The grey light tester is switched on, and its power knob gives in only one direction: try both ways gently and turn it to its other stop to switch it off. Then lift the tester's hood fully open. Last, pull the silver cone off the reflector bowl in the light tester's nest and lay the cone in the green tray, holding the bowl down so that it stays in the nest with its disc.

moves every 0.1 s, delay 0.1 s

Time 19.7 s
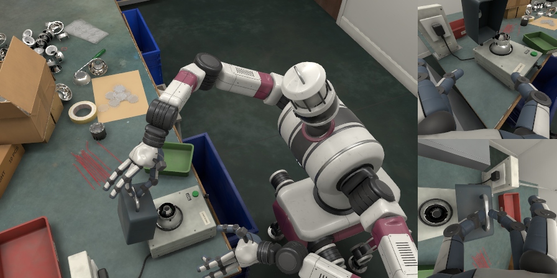C549 R444733394466574441425441469002t500488644i523579645m500508646r477579645e497713495 L504765373414538534541510591090t500555645i523398629m500447647r477398629e623734314

R471511489501501499500t500503499i500499500m500490496r500499500
R477511492501501499500t500501499i500503498m500492496r500503498
R480511493i500506497r500506497
R483510494i500507496r500507496
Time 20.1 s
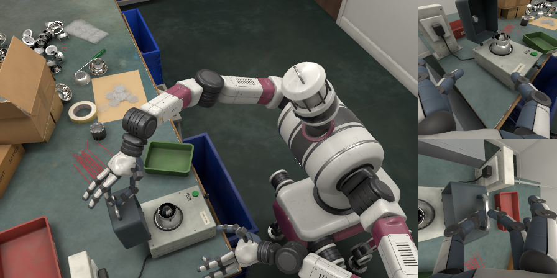C549 R433737390468575442423444469001t500488644i523580644m500507646r477580644e499717481 L504765373414538534541510591090t500555645i523398629m500447647r477398629e623734314

R487508496501501499500i500506497m500493497r500506497
R493506498
Ri500503498r500503498
Rt500503500m500496499
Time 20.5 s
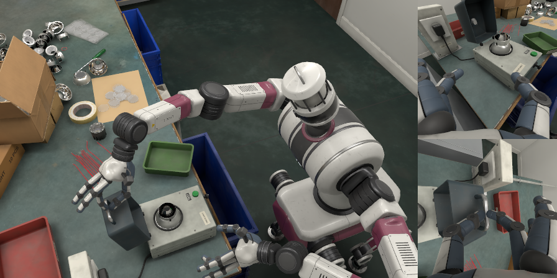C549 R429738389469576443423445469000t500487644i523587641m500505645r477587641e502719474 L504765373414537534541510591090t500555645i523398629m500447647r477398629e623734314

L499501500
hold
Rt500502500m500497499
R498503500t500500499m500499500 L498500501
R499501501t500499500m500501500 L497500502
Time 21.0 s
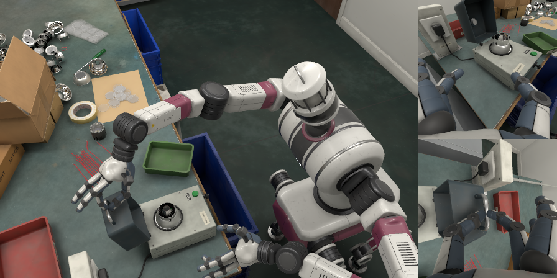C549 R429738389469576443423445469000t500488644i523588640m500506645r477588640e502719474 L504765373414538534541510591090t500555645i523398629m500447647r477398629e623734314

R501496506t500497500m500502500 L496501503
R505489511t500496500m500504500 L496501504500499501500e495506499
R514480518499503499500t500495500m500505500 L494500507e489507500
R523478522498507496500t500487501i500507496m500515501r500507496 L491501510
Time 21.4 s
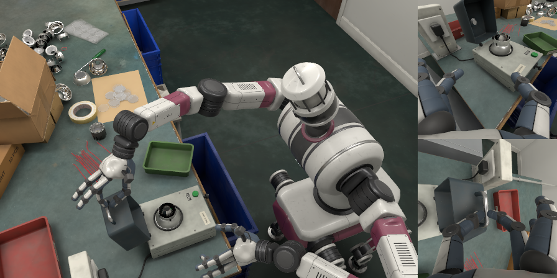C549 R430735392468576443422445470005t500485644i523588640m500508645r477588640e499716483 L502765374413537534540511591090t500555645i523398629m500447647r477398629e620735314

R525489520496511493500t500480501i500510494m500523502r500510494 L487502514501499501500
R525502513496514491500t500473500i500511492m500529501r500510492 L485503516
R526508509496515490500t500476500i500507494m500526500r500507494 L484503517501499501500
R526509508495515490500t500484500m500517500 L483502518501499502500
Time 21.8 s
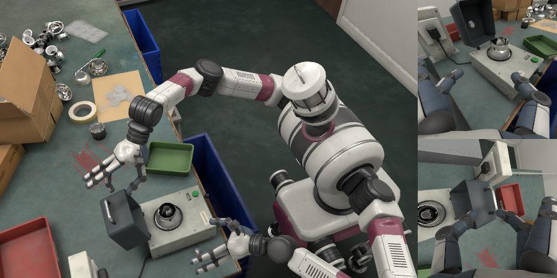C549 R439731398466576445415450484041t500469645i523598634m500528647r477598634e497712496 L498766379413536533539510592090t500555645i523398629m500447647r477398629e613736314

R525509509495515490500 L483502519501498502500
R524511507495515490500 L483503518
R524513507496516490500i500507494 L484503517500498501500
R524515508496516490500 L484503518
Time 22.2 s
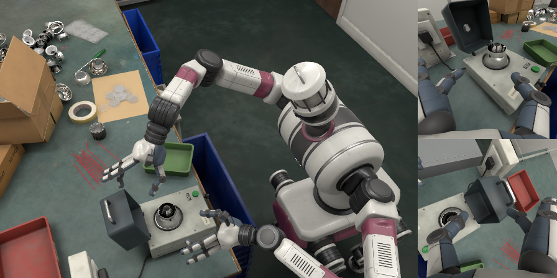C549 R451736402464577447407464510073t500454645i523598634m500544647r477597634e497709507 L489767388411534532537510592090t500555645i523398629m500447647r477398629e598738316

R523518507496515490500i500504496 L484502518501499502500
R522521506495515490500 L484502517501499502500
R522524506495515490500 L486503514
R522527507495515490500 L489502512500499501500
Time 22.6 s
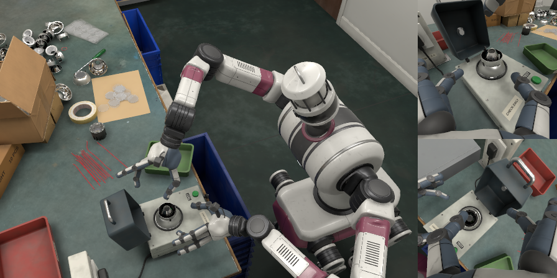C549 R461744405463578450408478534073t500454645i523602630m500544647r477597634e497709512 L483768395410532530535510593090t500555645i523398629m500447647r477398629e587740319

R522530506496515490500 L493501508
R520530505496515490500 L495501505500499500500
R516523503497511492500
R510516503498507495500
